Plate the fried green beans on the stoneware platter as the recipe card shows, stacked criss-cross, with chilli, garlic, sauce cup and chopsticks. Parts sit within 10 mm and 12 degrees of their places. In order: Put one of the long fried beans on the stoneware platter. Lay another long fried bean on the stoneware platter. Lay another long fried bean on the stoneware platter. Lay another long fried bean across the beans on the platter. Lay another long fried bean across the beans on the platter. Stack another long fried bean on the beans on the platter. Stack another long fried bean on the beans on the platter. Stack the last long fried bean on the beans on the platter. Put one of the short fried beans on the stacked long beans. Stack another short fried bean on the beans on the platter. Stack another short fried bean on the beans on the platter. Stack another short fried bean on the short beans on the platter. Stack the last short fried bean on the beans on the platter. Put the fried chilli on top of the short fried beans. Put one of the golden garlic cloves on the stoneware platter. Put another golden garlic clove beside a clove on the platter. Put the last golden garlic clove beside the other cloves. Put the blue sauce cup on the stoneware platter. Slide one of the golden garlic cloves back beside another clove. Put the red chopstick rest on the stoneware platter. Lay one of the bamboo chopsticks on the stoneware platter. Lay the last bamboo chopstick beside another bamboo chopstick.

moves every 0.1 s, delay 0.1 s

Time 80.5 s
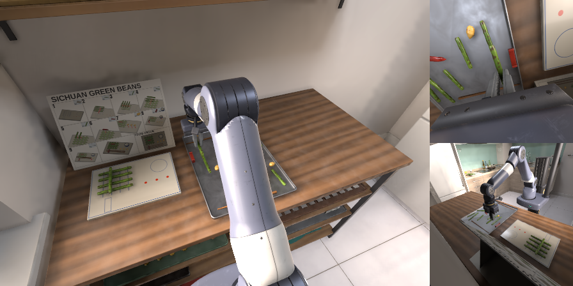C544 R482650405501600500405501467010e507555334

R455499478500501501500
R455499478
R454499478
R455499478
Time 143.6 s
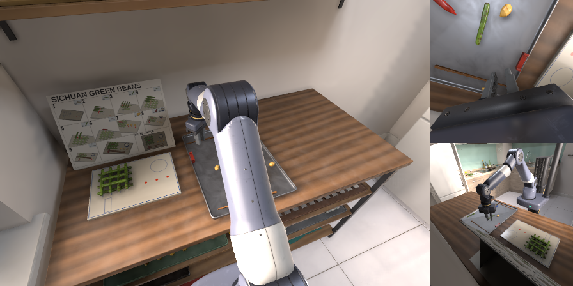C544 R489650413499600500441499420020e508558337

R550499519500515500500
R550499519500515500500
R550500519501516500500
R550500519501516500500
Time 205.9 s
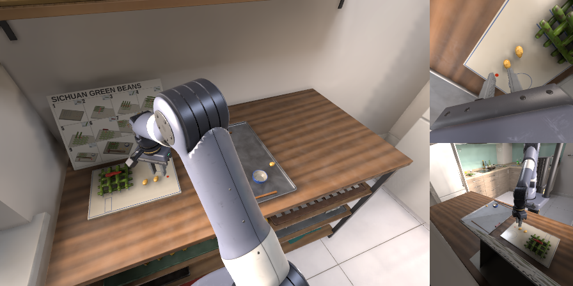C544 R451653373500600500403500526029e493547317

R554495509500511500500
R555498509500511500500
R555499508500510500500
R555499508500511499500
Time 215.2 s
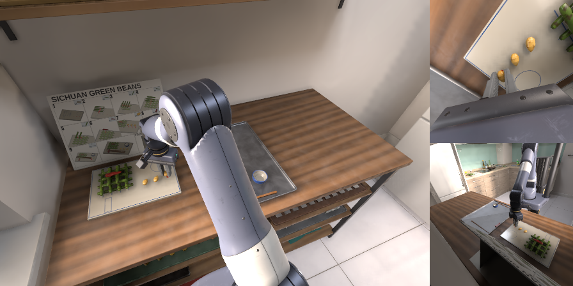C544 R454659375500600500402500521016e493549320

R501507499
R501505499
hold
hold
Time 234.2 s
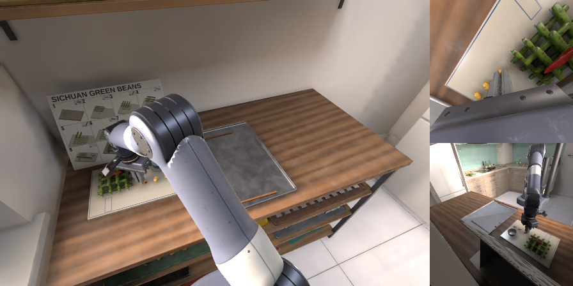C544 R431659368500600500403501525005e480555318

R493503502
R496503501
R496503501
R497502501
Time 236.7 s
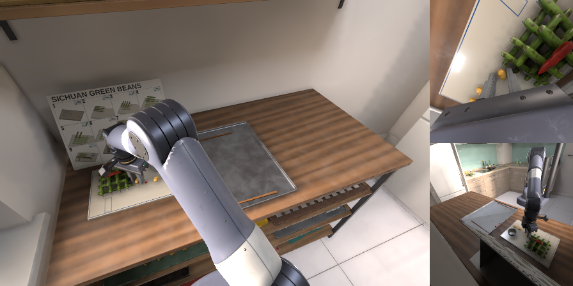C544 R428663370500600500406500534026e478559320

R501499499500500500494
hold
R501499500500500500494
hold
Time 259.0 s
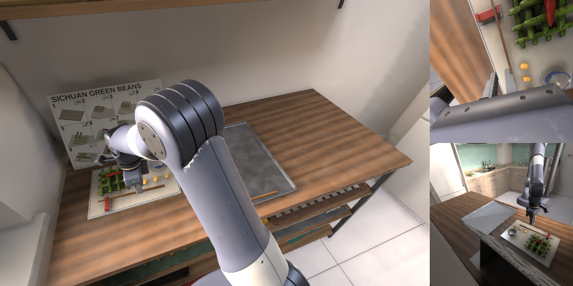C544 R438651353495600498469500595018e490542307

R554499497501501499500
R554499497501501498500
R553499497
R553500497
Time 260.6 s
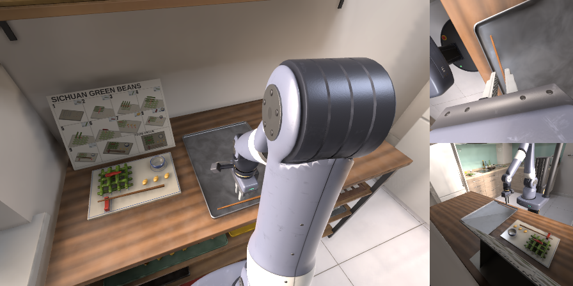C544 R523654347499600500472500596018e526529295

hold
R500500500
hold
R501500500500501500500
R502505500
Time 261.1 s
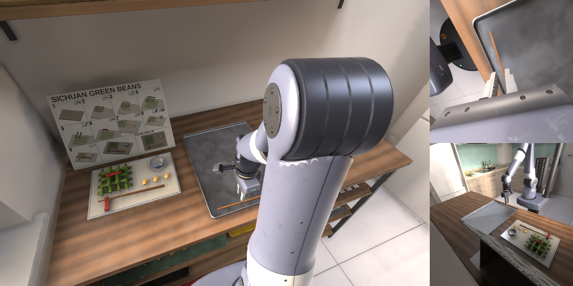C544 R524654347500600500472500596018e526530295

R504514502
R504520502
R502521501
R501517499
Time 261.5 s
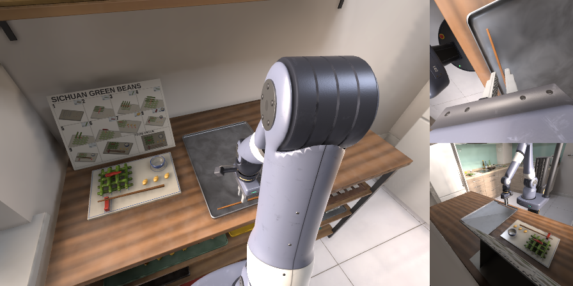C544 R525659348500600500472500596018e526531301

R500511499
R500505500
R500502500
hold
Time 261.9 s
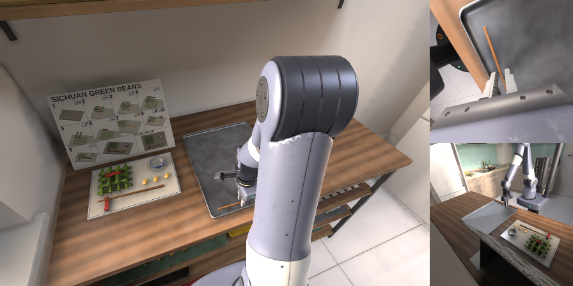C544 R525665348500600500473500596018e526533306

hold
R501499500500500500494
hold
R500500500500500500496
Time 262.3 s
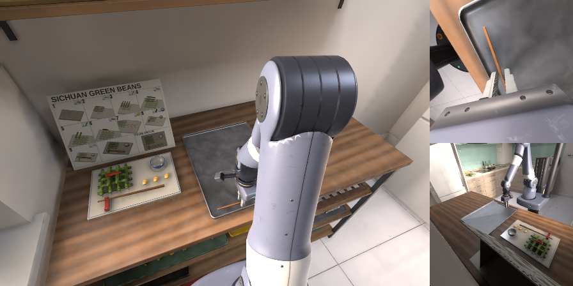C544 R525665348500600500473500596013e526533306

hold
R500500500500500500497
hold
hold
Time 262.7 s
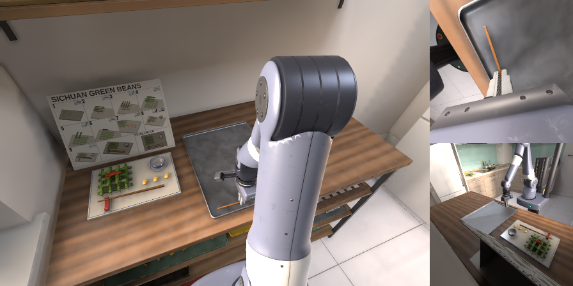C544 R525665348500600500473500596005e526534307

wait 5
R500500499
hold
hold
hold
R500488500
R499476500
R492468499
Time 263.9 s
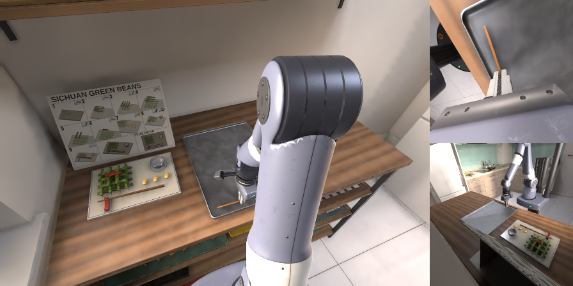C544 R525662348500600500473500596005e526533304

R483465499
R469468500
R456475500
R449487500500499501500
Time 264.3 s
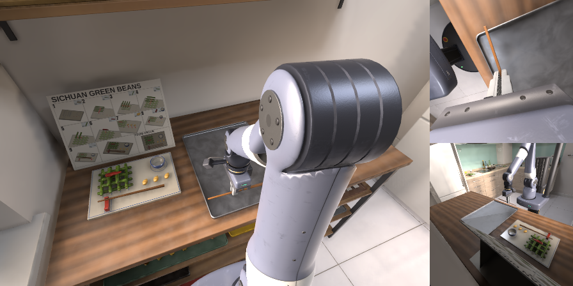C544 R515648348500600500473500596005e524529292

R445495500
R445499500499499502500
R444500499
R444501499500500502500
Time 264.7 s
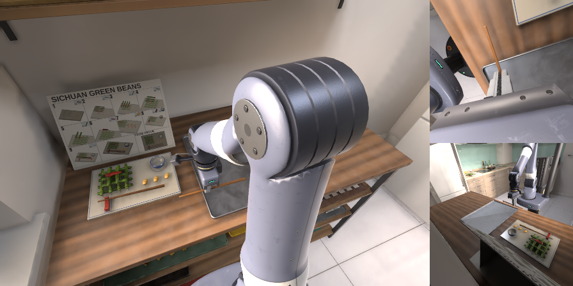C544 R491645348499600499471500596005e518529292

R445502500
R445501500500499502500
R445501500
R445501500
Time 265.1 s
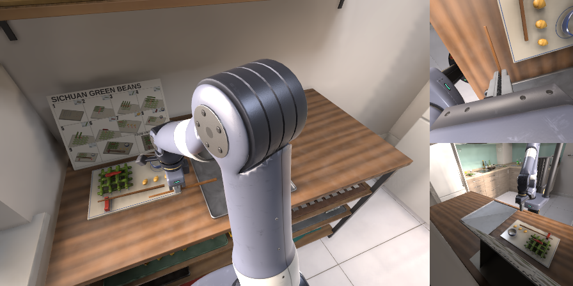C544 R466645348498600500470500595005e508532297

R445502500
R444502499499500502500
R445502499
R450504500500499502500
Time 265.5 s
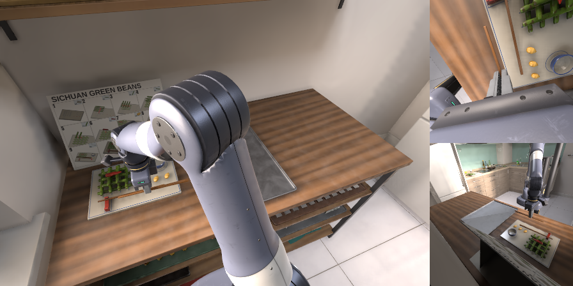C544 R442646348496600499470500595005e496538302

R455508500
R467511500
R478513499
R490508500
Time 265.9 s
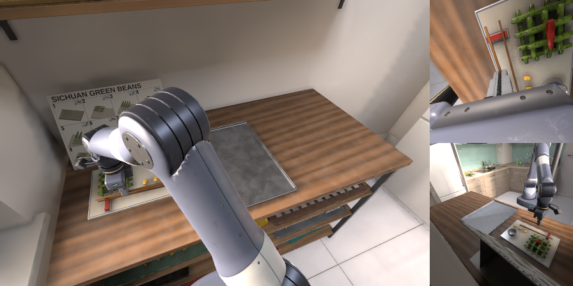C544 R424649349496600499469500595005e484545305

R498502500
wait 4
R502499500
hold
hold
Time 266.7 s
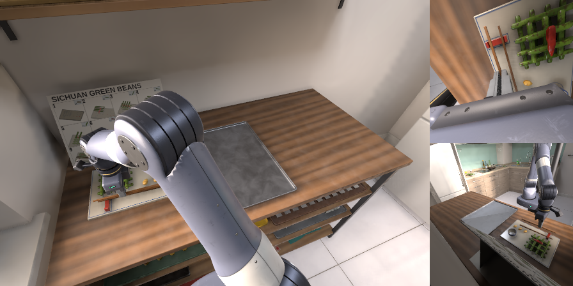C544 R423651349495600499469500595005e482547306

R502499499
hold
hold
R501508499500499501500
R500516498499499502500
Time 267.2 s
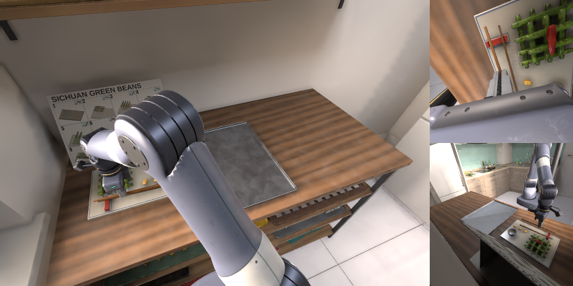C544 R423651349495600499469500595005e482547306

R500520499
R500518499
R501512499
R501507499
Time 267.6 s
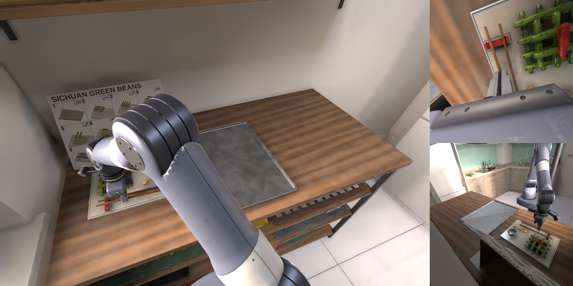C544 R423659348494600498469500595005e479550308

hold
hold
hold
R501499500500500500510
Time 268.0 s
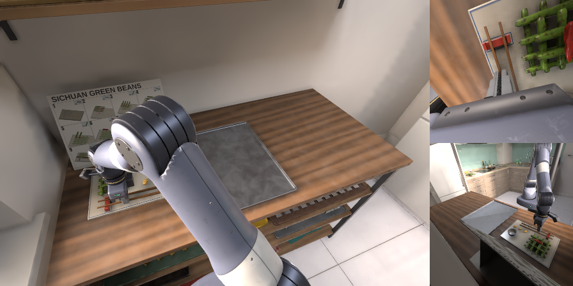C544 R423661348494600498469500595005e479550309

R501499500500500500508
hold
hold
hold
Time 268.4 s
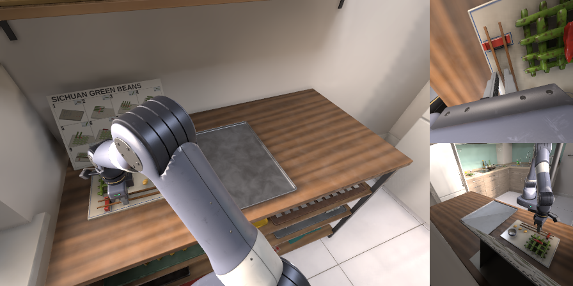C544 R422661348494600498469500595015e479550309

hold
hold
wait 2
R502488500
R503475500
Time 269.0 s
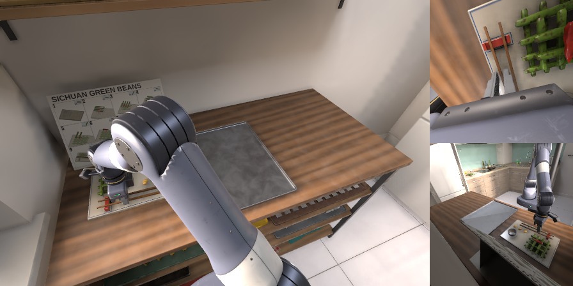C544 R422661348494600498469500595013e479550309

R505465501501503500500
R508460502501506499540
R517458505500507499540
R527459508500508499540
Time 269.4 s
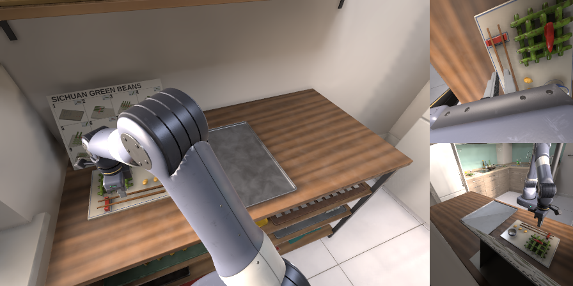C544 R424647349494600499473499596018e484545305

R537466511500509499533
R543476513500509499500
R548487515500509499500
R551495516500509499500
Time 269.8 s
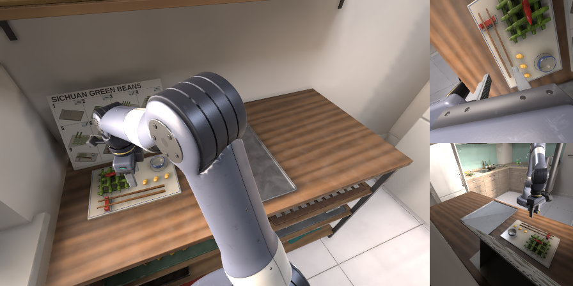C544 R439633353495600500486500599054e496537301

R551498515500509499500
R551498515500509498500
R549498515500509498500
R545498514500509499500
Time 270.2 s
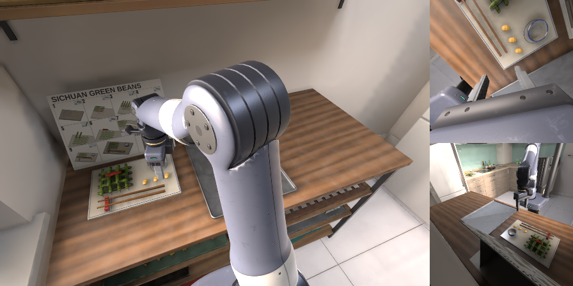C544 R461631360496600500499500600060e507533299

R534498510500507499500
R524499507500505499500
R514500503500503499500
hold
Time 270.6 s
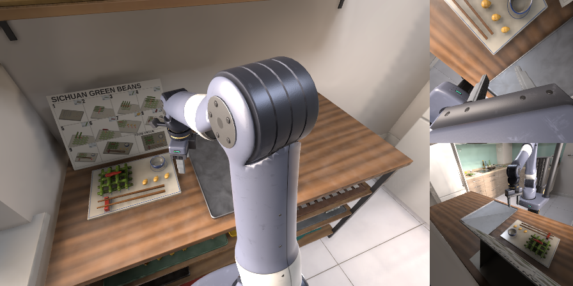C544 R476631364497600500510500599060e512532299

R501499500
hold
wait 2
R500500500
hold
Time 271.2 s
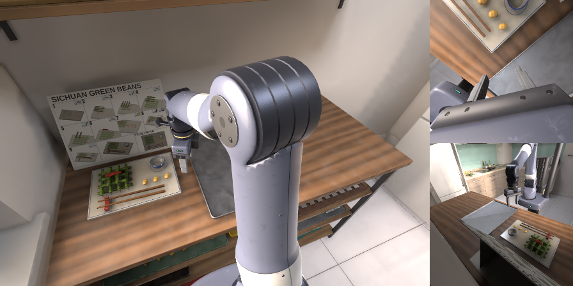C544 R478631365498600500511500599060e513532299

R500500499
hold
hold
hold
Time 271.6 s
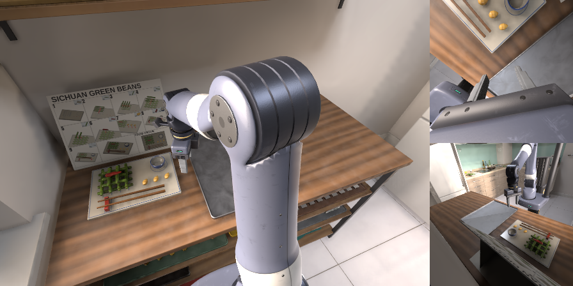C544 R477631364498600500511500599060e513532299

hold
hold
hold
hold
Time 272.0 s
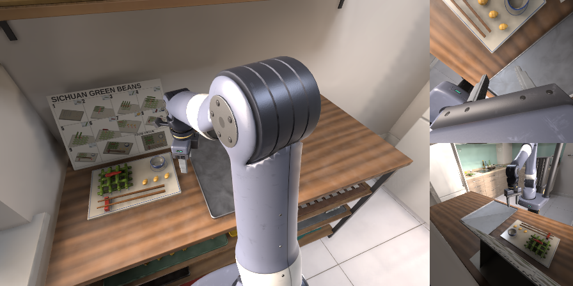C544 R477631364498600500511500599060e513532299

hold
hold
hold
hold
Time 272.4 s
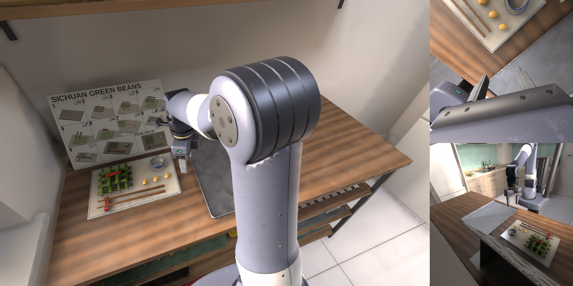C544 R477631364498600500511500599060e513532299

done
